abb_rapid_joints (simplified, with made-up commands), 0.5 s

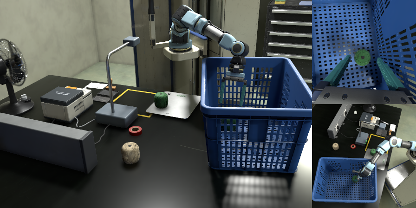R joints 26 60 52 71 109 -66 77, 883 -205 146, 25 -29 -92, -66 -75 6, 80. Torso joints 631. Camera 2062 -988 841, -84 30 -45, 35 93 -5
MoveAbsJ [26.0,60.3,51.8,70.9,109.0,-65.8,76.6], v10, fine, tool0;
g_MoveTo 80.0;
Set_torso [630.8];

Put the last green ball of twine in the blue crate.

MoveAbsJ [32.7,47.0,57.9,81.9,109.1,-65.1,75.2], v300, fine, tool0;
